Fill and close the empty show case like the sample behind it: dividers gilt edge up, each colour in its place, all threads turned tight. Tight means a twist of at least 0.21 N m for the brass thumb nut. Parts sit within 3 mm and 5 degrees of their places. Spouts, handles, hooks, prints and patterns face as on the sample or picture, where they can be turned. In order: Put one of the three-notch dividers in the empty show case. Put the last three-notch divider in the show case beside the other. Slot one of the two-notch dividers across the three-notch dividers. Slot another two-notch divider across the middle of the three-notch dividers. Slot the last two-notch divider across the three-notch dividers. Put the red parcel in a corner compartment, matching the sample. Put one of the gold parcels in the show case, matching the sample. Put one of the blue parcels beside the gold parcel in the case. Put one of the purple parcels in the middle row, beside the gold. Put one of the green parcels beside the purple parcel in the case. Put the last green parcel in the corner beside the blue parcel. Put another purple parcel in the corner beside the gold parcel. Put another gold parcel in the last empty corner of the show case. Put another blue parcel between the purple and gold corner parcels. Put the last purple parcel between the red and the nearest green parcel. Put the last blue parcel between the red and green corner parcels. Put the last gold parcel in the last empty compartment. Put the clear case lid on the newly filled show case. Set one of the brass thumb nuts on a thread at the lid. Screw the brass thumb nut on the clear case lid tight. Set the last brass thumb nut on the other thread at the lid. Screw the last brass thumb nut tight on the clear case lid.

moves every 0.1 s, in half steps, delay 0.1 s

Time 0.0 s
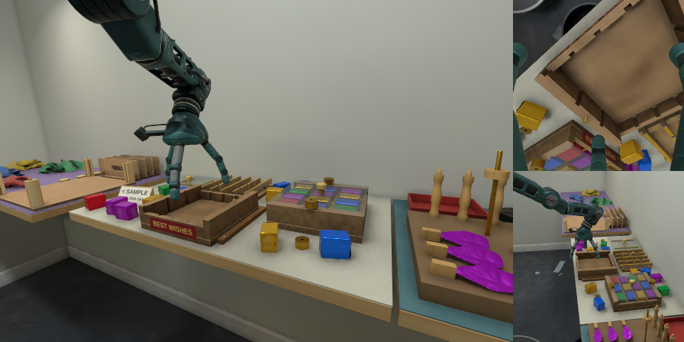C512 R460534386500600500511500599148t500416653i573542653m427542653e450451344

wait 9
R502500504503500500500
R515500526518496500500t500506500i495497500m505497500
R529498546535488499500t500512500i490494500m510494500
R550496546547476498500i490494500m510494500
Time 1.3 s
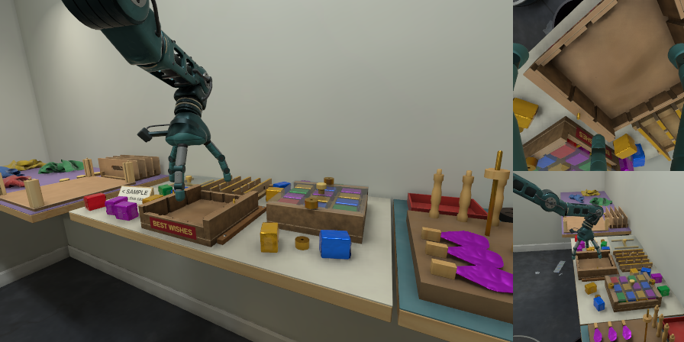C512 R463534392500599513507487599140t500422653i568539653m432539653e451457339

R564492537551464499500t500509500i491495500m509495500
R572490518546452495500t500506500i491495500m509495500
R572486499539440489500t500505500i491495500m509495500
R572488478529434482500t500505500i491495500m509495500
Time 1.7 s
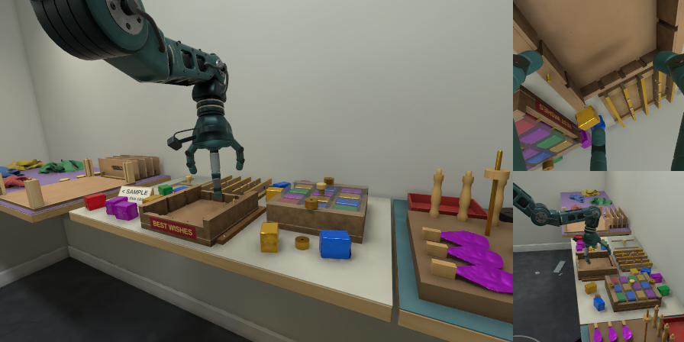C512 R479531397491588546467454582113t500433653i555532653m445532653e455470325

R570490463518432479500t500507500i491495500m509495500
R571494445507432474500t500508500i490495500m510495500
R575498432498434472500t500508500i490494500m510494500
R575502422490440472500t500508500i490494500m510494500
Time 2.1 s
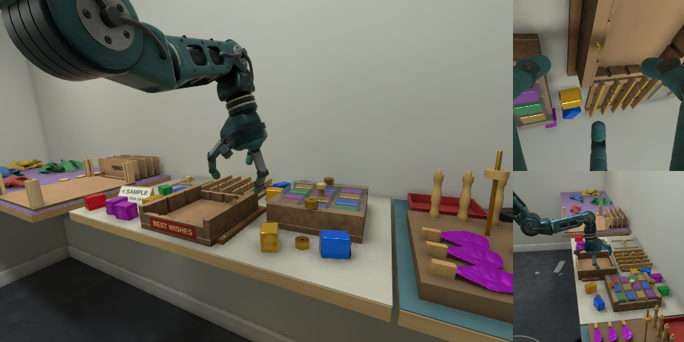C512 R493530386485588544429459557093t500441653i546526653m454526653e458477313

R574502418484448473500t500508500i490494500m510494500
R569502417480456474500t500508500i490494500m510494500
R569502414477462477500t500508500i489494500m511494500
R569500414477468480500t500511500i489494500m511494500
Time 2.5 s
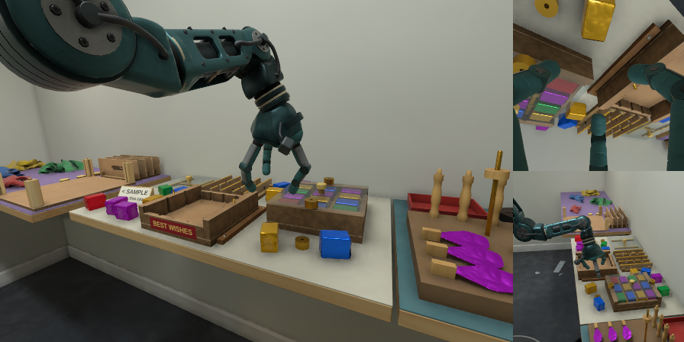C512 R511530365490596524406483530065t500452653i532519653m468519653e460479305

R568498416476474482500t500512500i489493500m511493500
R566498415473478485500t500512500i489493500m511493500
R566498415475484486500t500513499i495497499m505497499
R557498425479490490500t500513499i495497499m505497499
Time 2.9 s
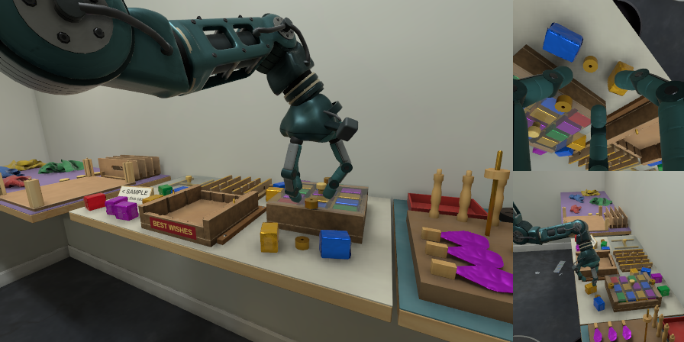C512 R526530346498600506401497517039t500467653i522513653m478513653e462480300

R543496442484494494500t500513500
R525496466t500503499i493496498m507496498
Rt500500501i499500500m501500500
R500500500498500499500t500503500
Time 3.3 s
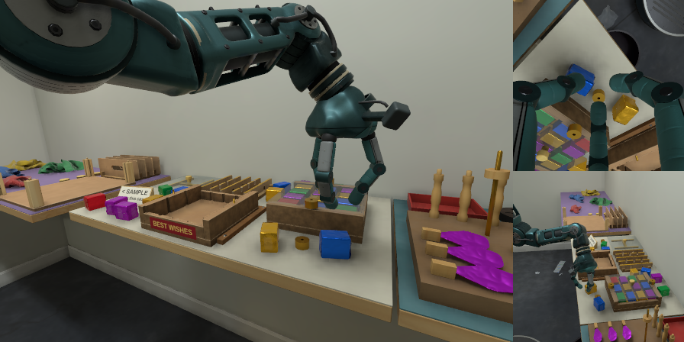C512 R530529339500600501401500515028t500474652i517510651m483510651e464480298

Rt500510498i493496497m507496497
Rt500502500i501500501m499500501
Rt500502499i497498499m503498499 B500500504
Rt500498501i504502502m496502502 B500500511
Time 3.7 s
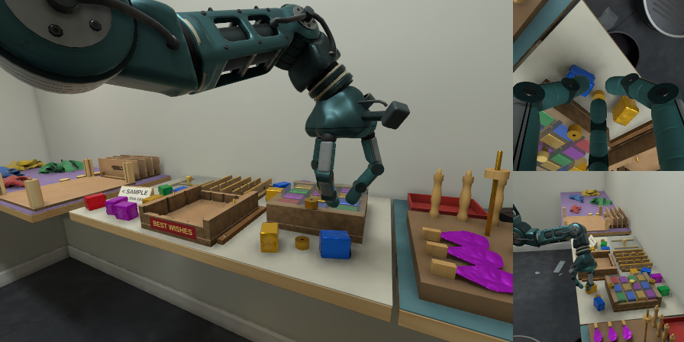C512 R530529340500600500401500514023t500479652i516509651m484509651e464480299

B500500522
B500500532
B500500541
R497500500 B500500549
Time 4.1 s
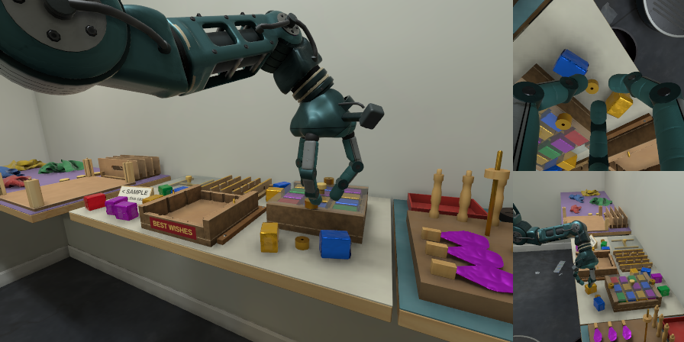C512 R522529348500600500400500506026t500478652i518511652m482511652e460480301

R497500500 B500500557
B500500563
R499500502 B500500569
B500500574
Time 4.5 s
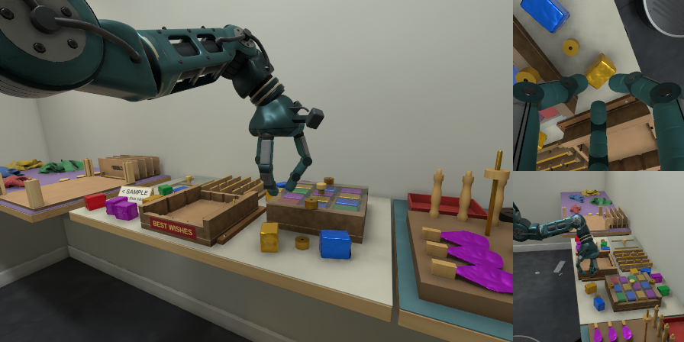C512 R499529365500600500401500485026t500478652i519511652m481511652e450480305

R499500502500498500500 B500500577
B500500579
B500500580
B500500581
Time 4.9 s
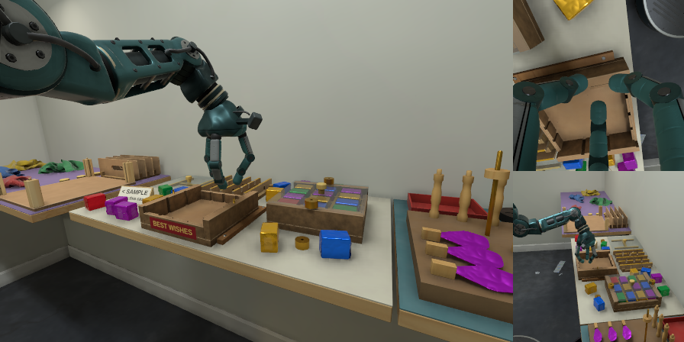C512 R475529376500600500407500463026t500478652i519511652m481511652e438480307

B500500580
B500500577
B500500574
B500500569
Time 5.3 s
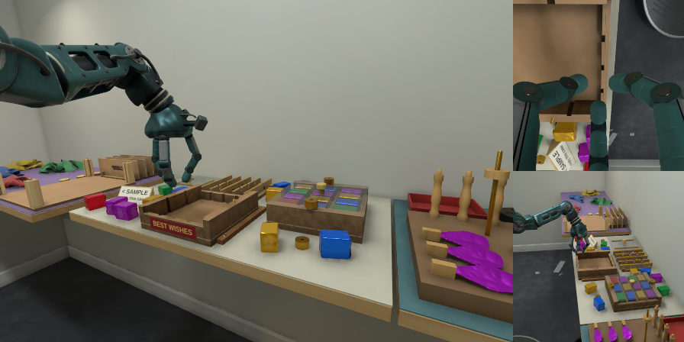C512 R445529382500600500418500443026t500478652i519511652m481511652e425480307

B500500563
B500500556
B500500549
R503500500 B500500541
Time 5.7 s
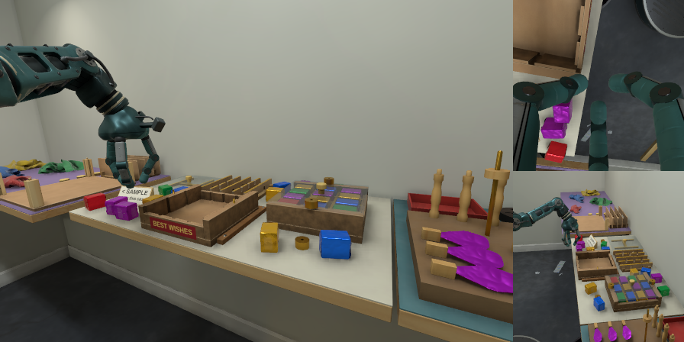C512 R421529382500600500430500428026t500478652i519511652m481511652e416480304

B500500531
B500500521
B500500511
R503500500500502500500 B502500503
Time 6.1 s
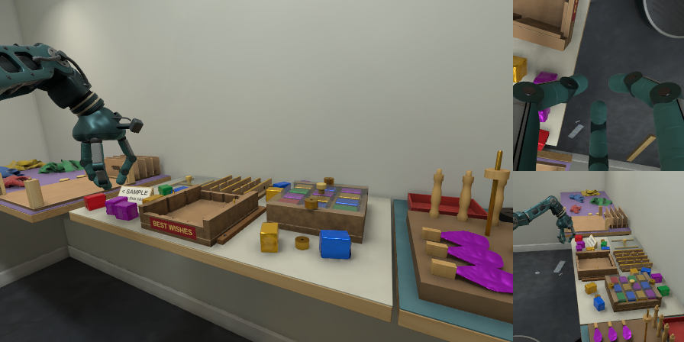C512 R414529381500600500434500425026t500478652i519511652m481511652e413480303

B507500496
B515500491
B525500486
B534499482
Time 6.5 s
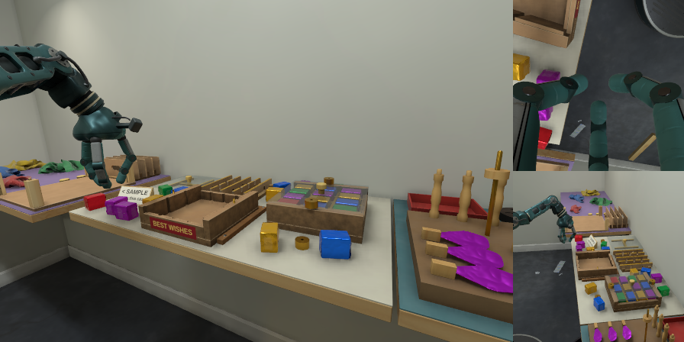C512 R413529385500600501432500427026t500478652i519511652m481511652e409480307

B541499478
B547499476
R500500503 B554499473
B559498469
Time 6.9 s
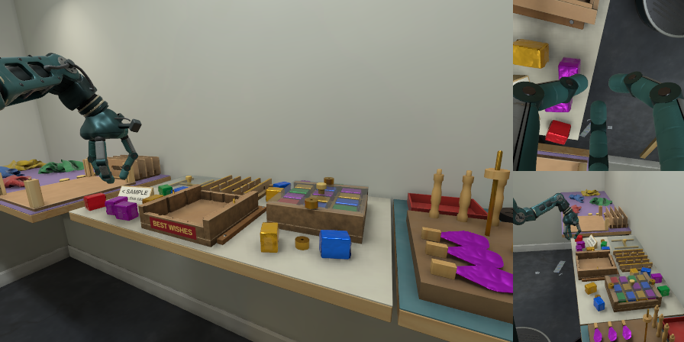C512 R407529400500600500427500432026t500478652i519511652m481511652e398480322

B564498466
B566498466
B569498464
B570497463
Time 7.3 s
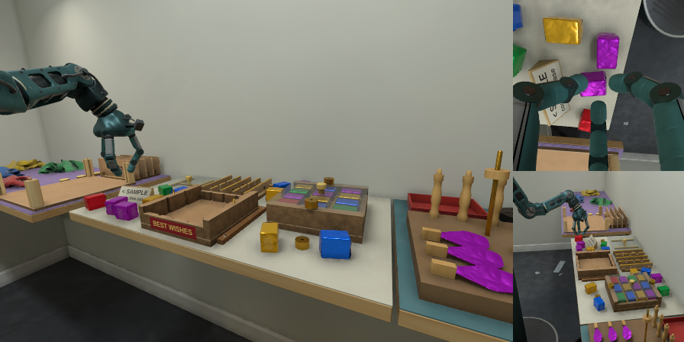C512 R401529424500600500419500441026t500478652i519511652m481511652e384480345

B570497463
B569498465
B567498467
B564498467
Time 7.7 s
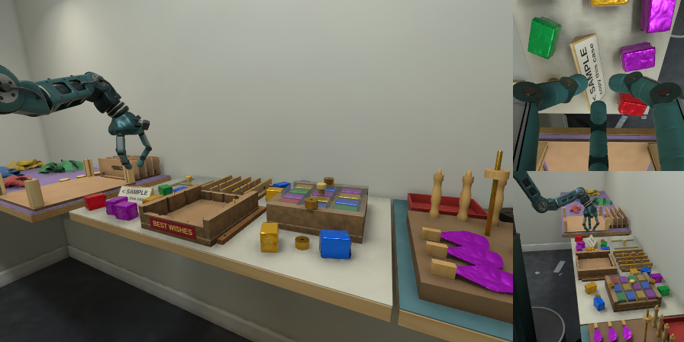C512 R398529444500600500414500449026t500478652i519511652m481511652e372480371

B559498469
B554498473
B547498476
B540499480
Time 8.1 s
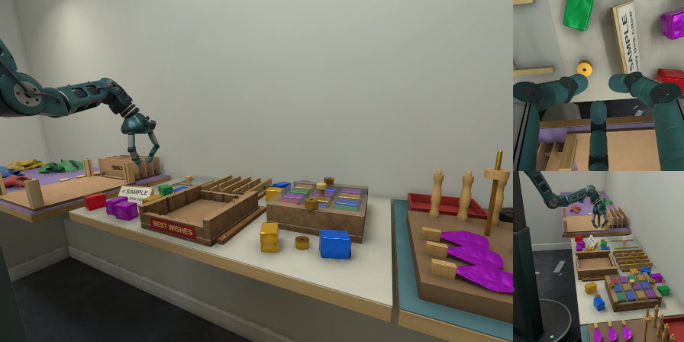C512 R397530463500600500410500457026t500478652i519511652m481511652e365480391

B532499485
R500498497 B525499488
B516499492
B507499497
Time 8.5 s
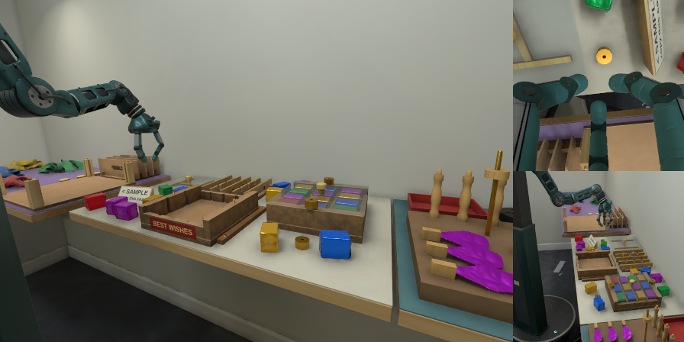C512 R396530472500600500408500460026t500478652i519511652m481511652e362480402

B503499495
R502498494 B505499487
B511499475
B516499466
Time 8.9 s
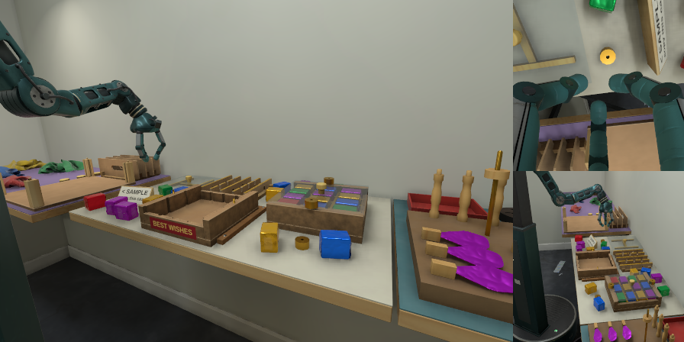C512 R400529471500600500407500464026t500478652i519511652m481511652e363480404

B521499458
R500502506 B525498451
B528498443
B531498438
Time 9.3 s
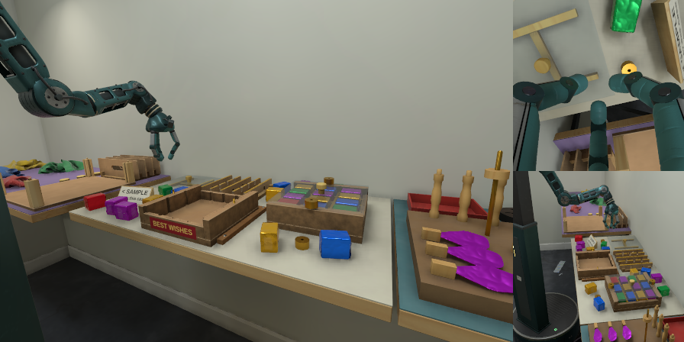C512 R415529474500600500402500479026t500478652i519511652m481511652e368480412

B534498432
R500502500 B536497427
B537497423
R502502501 B537497422
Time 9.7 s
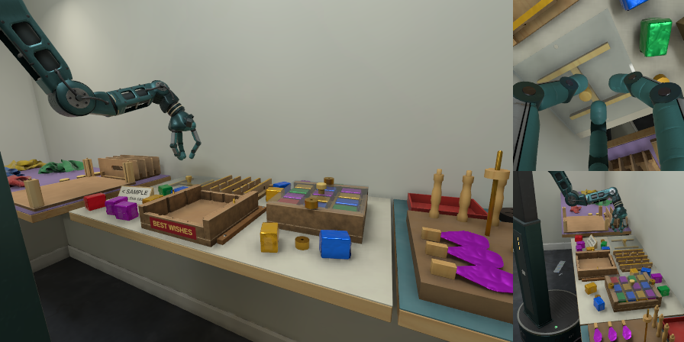C512 R437529474500600500400500501026t500478652i519511652m481511652e377480424

R503500500 B537497423
B537497423
B535497426
B532497431
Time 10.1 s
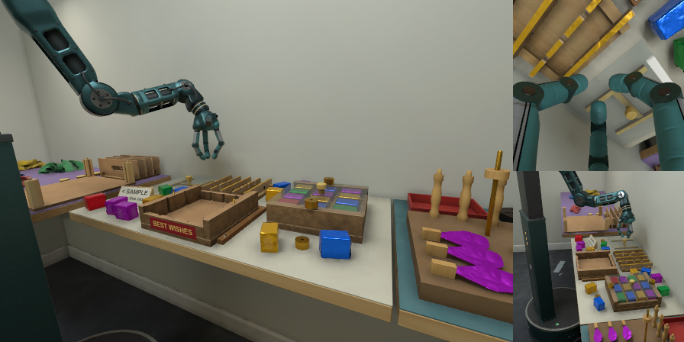C512 R459529467500600500403500525026t500478652i519511652m481511652e389480433

B531497436
B528498445
B524498453
R499500502 B519498462
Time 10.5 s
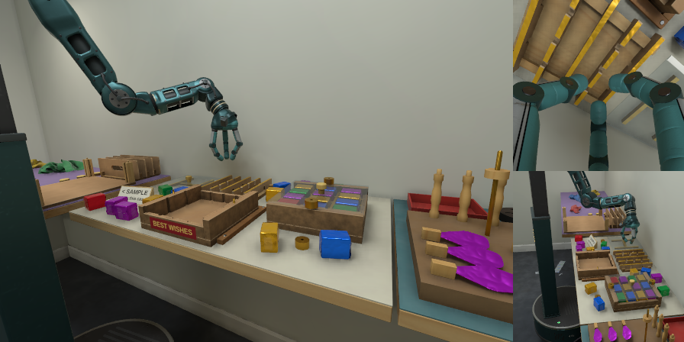C512 R476530458500600500410500543026t500478652i519511652m481511652e399480438

B514499471
B510499481
B505499489
R497498500
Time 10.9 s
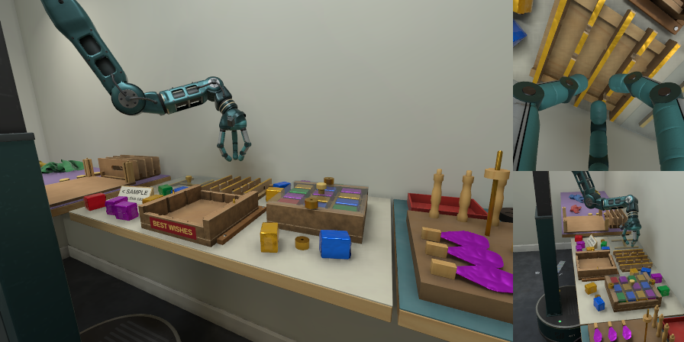C512 R480530456500600500412500548026t500478652i519511652m481511652e404480440

hold
hold
hold
hold
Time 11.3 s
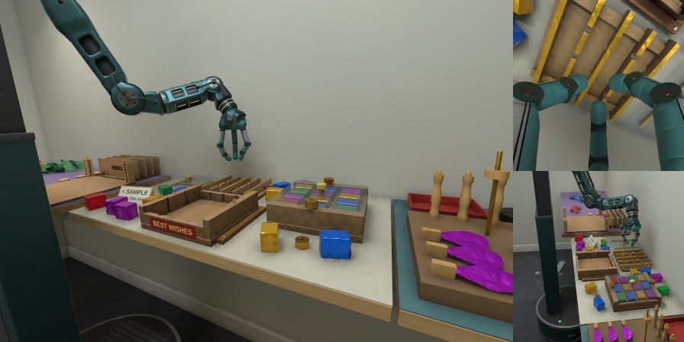C512 R480529456500600500412500548026t500478652i519511652m481511652e403480440

hold
hold
hold
R492500509 B500500500
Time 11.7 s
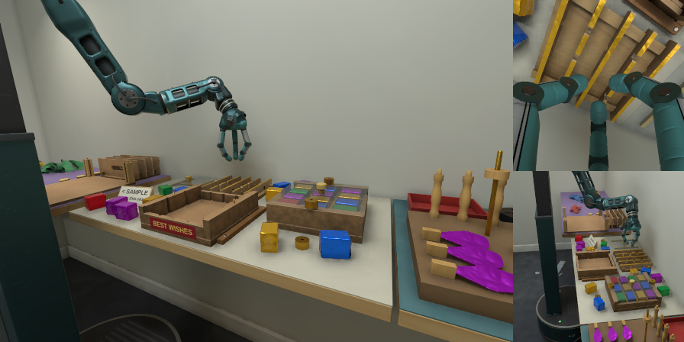C512 R480529456500600500412500548026t500478652i519511652m481511652e404480440

R487502521
R477508538
R469518550500498500500
R466538555
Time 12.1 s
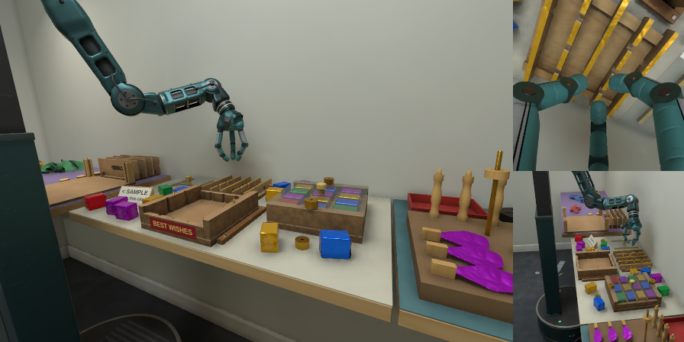C512 R475531463500600500412500547026t500478652i519511652m481511652e401481442

R468556549
R479560530
R491550513502498501500
R499528504
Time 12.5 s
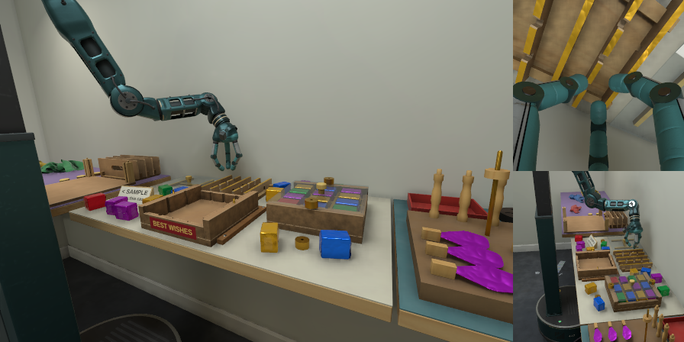C512 R471543471500600500411500546026t500478652i519511652m481511652e399481444

hold
R501500498
hold
R498504499
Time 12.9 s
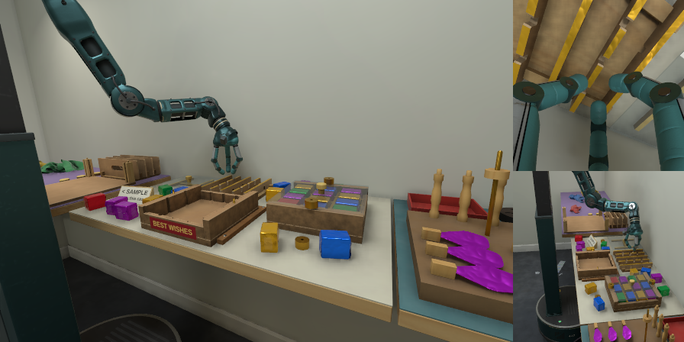C512 R471544471500600500411500546026t500478652i519511652m481511652e399481444

R498520499
R498538499
R502538501
R502528501t500502500i498499500m502499500
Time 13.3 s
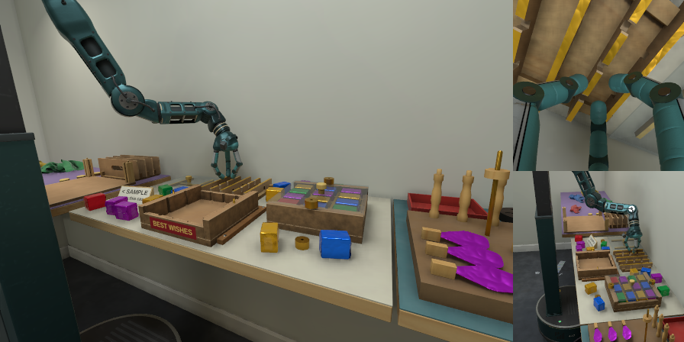C512 R471551470500600500411500546026t500478652i519511652m481511652e400481445

R500520500t500502499i497498499m503498499
R500518500t500507497i491495496m509495496
R500510500t500504500i497498500m503498500
Ri498499501m502499501
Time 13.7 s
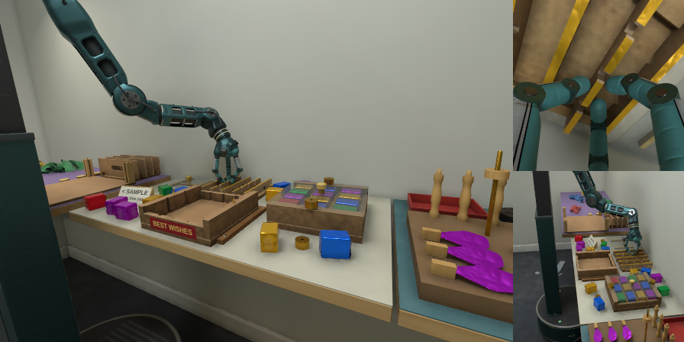C512 R471554471500600500411500546014t500483651i513507650m487507650e401481445

Rt500501502i500500502m500500502
Rt500503501i497498501m503498501
Rt500504500i496498500m504498500
Rt500501500i496498500m504497500
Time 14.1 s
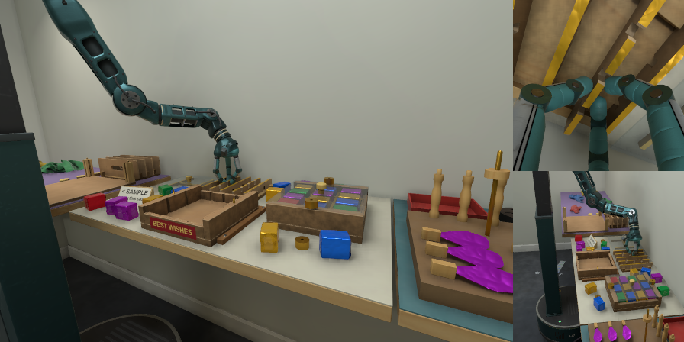C512 R471554471500600500411500546012t500485653i512507653m488507653e400481445

Ri495497500m500500499
Rt500500499
Rt500508497i493496496m508496496
Rt500517492i484491488m518489489
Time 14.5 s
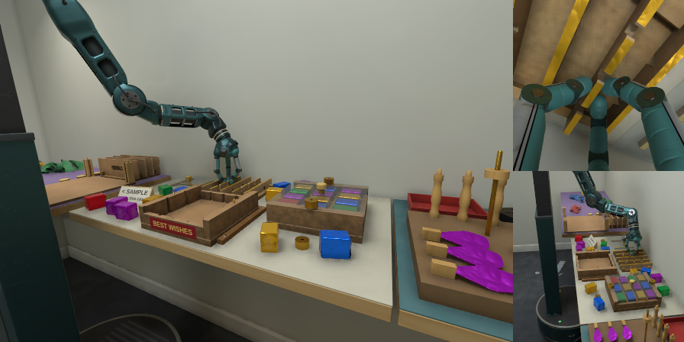C512 R471554470500600500411500546007t500484653i508505653m491505651e400481445

Rt500524487i476486480m526485482
R500498500t500525485i477486481
R500486500t500524486m523487482
R500468497500504500500
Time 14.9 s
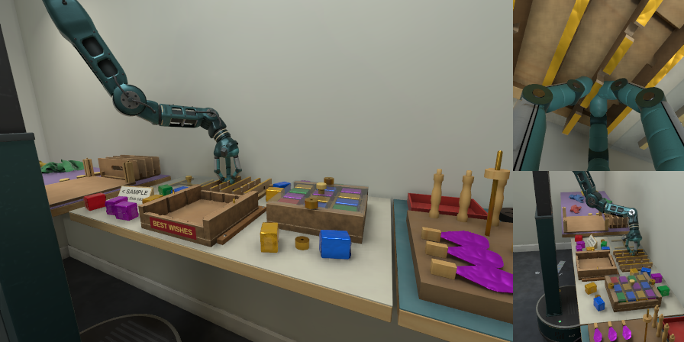C512 R471552470500600500411500547002t500485653i506503650m494503650e400481445

R501444487498518499500
R501428472500534500500
R499430443500550500500
R498444416499562502500
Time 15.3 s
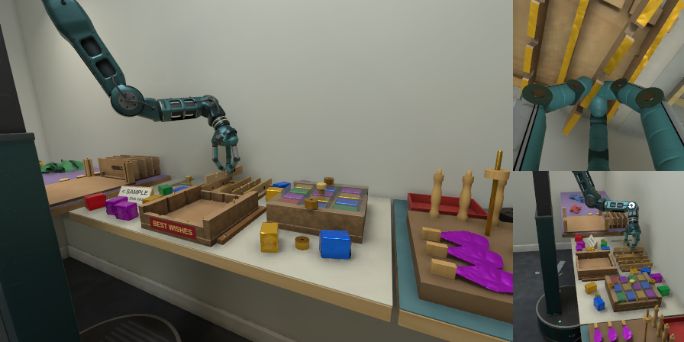C512 R470538461501600500429500570002t500485653i506503650m494503650e399482443

R499464404499570502500
R500480402499574502500
R500490405496576502500
R500496405496576502500
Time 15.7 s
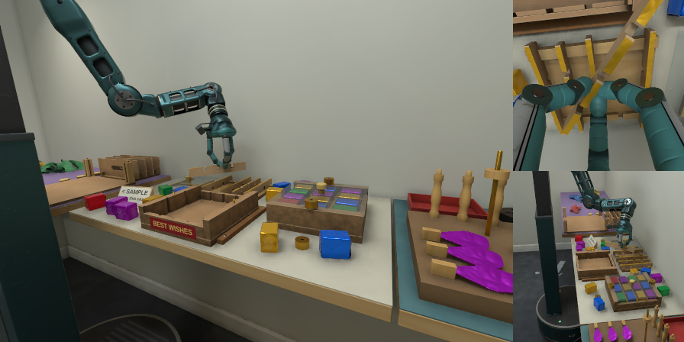C512 R470534443500600500470500595002t500485653i506503650m494503650e403481438

R500502405497574500500
R499504401497572500500
R499508398497568500500
R501514398497564500500
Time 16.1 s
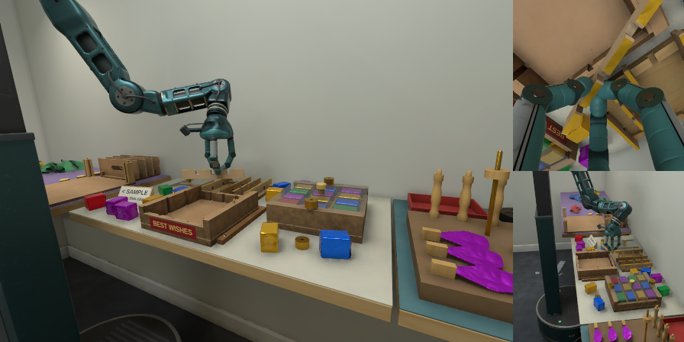C512 R470535419499600498529502596002t500485653i506503650m494503650e409479431

R500526418497548500500
R499530446497530500500
R498520475500514500500
hold
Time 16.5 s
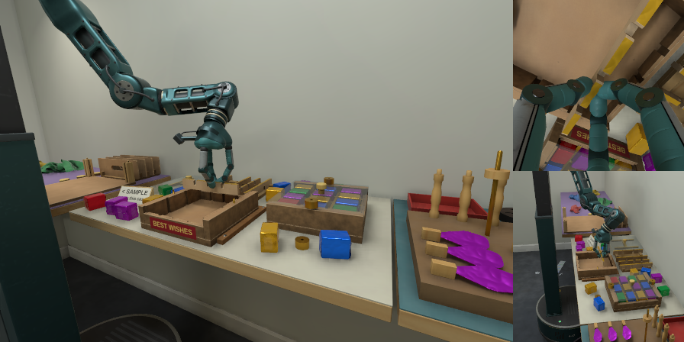C512 R470540408499600498548502588002t500485653i506503650m494503650e413477426

hold
hold
R500502500497500500500
R500504503
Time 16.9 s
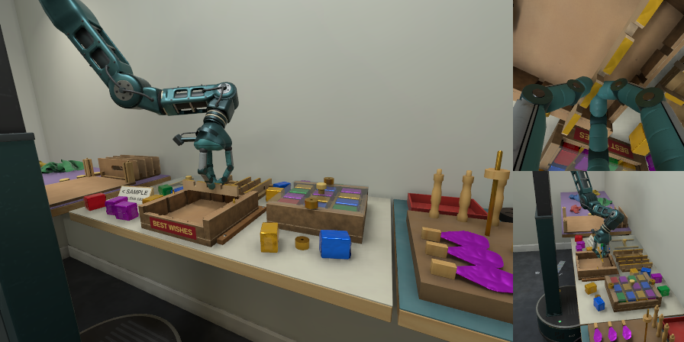C512 R470540408499600497548503588002t500485653i506503650m494503650e413477426

R500508506497498500500
R500508506
R500506503
R500506500
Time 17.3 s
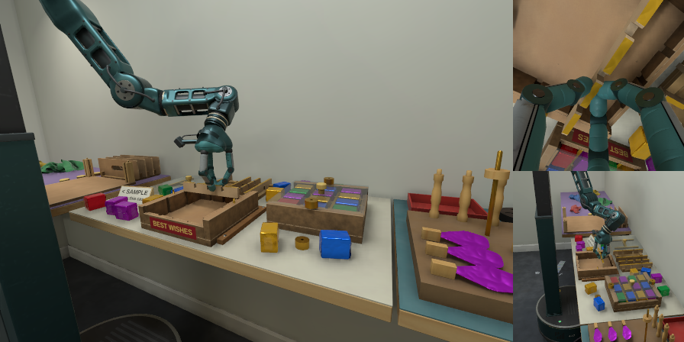C512 R470542409499600496547504588002t500485653i506503650m494503650e414476426

R500508500
R500508500
R500510500
R500508500
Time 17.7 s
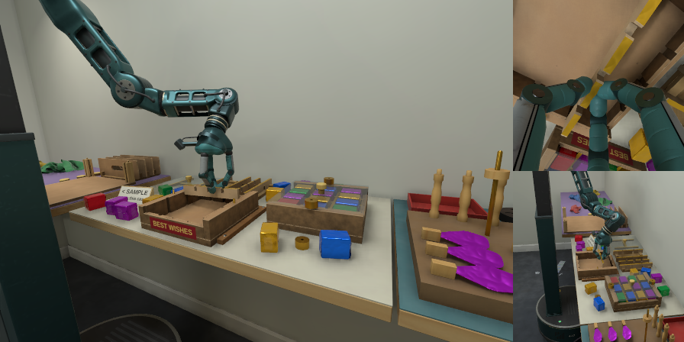C512 R470544409499600496547504588002t500485653i506503650m494503650e414476426

hold
hold
R500494500
R500486500
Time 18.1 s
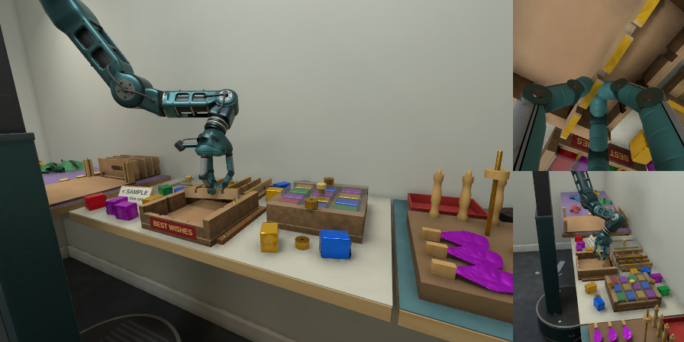C512 R470544409499600496547504588002t500485653i506503650m494503650e414476426

R500482500
R500480500
R500480500
R499482502
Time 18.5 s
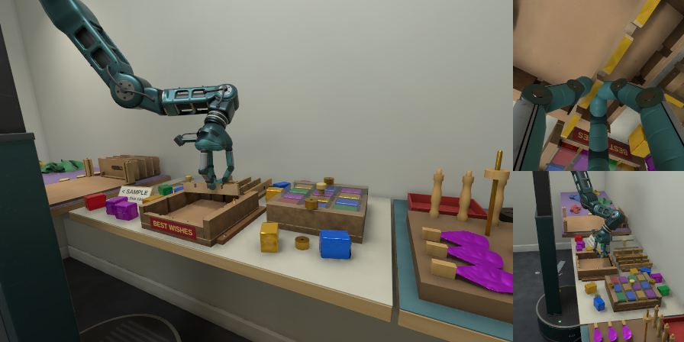C512 R470540409499600496547504588002t500485653i506503650m494503650e413477426

hold
hold
R500500500
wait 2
R501504498500500503500
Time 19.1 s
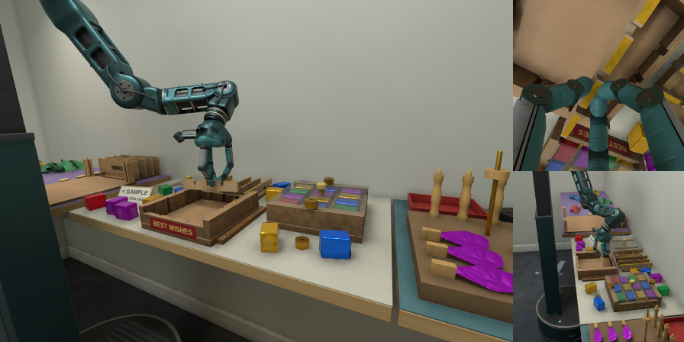C512 R470538409498600496547504588002t500485653i506503650m494503650e413477426

R501508498503500505500
R501512498505500507500
R501512498503502505500
R501510498503502505500
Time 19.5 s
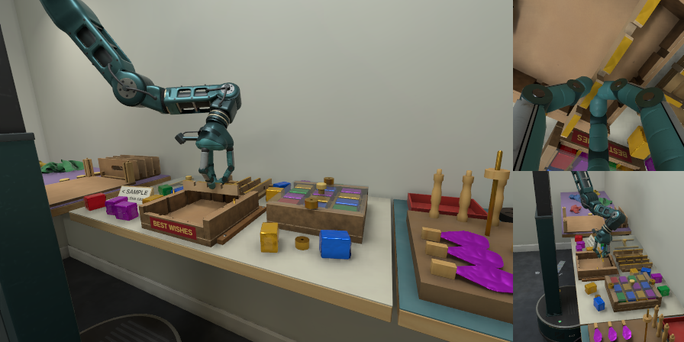C512 R470541409494600499548504588002t500485653i506503650m494503650e416475426

R500508500
R500504500
R500504500
hold
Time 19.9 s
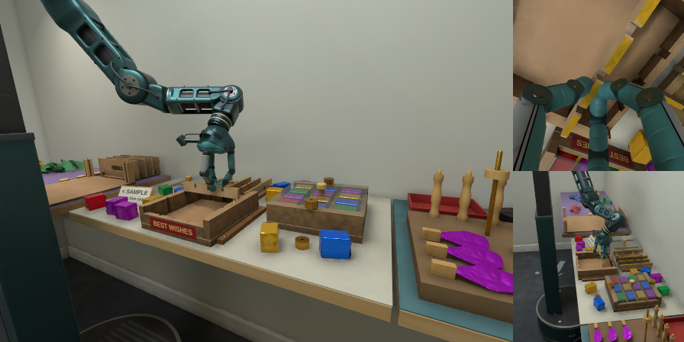C512 R470542409493600500548504588002t500485653i506503650m494503650e418474425

R501502498
R500502500
R500502500
R499502502
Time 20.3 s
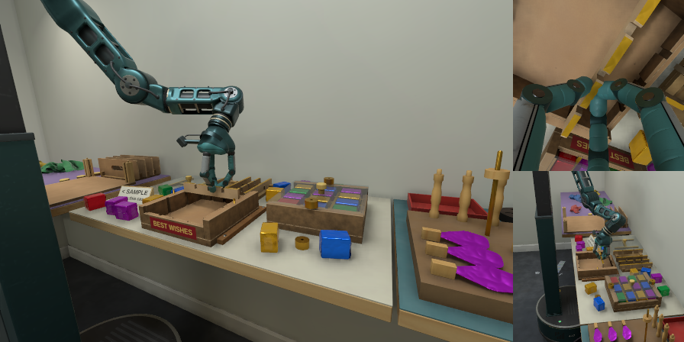C512 R470543409493600500548504588002t500485653i506503650m494503650e418474426

R499502502
R497502500
R498502499
R500502497
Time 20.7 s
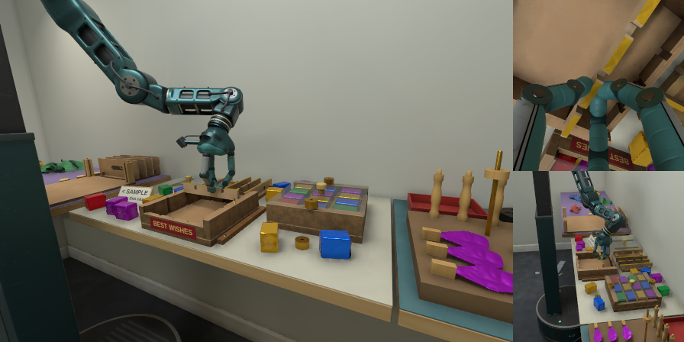C512 R470543409493600500548504588002t500485653i506503650m494503650e418474426

R501504498
R502506501
hold
hold
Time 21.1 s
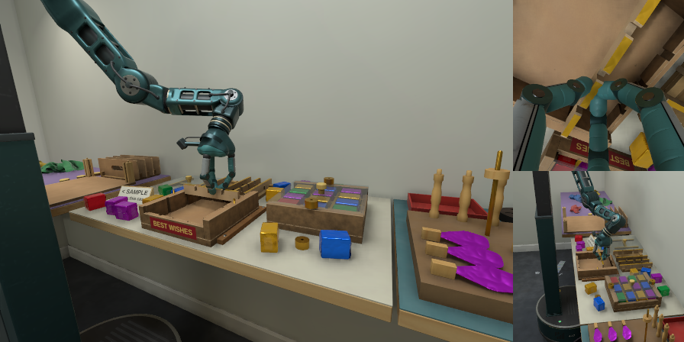C512 R470544409493600500548504588002t500485653i506503650m494503650e418474426

R500502500
R500510500
R497520500
R500526500
R500528500
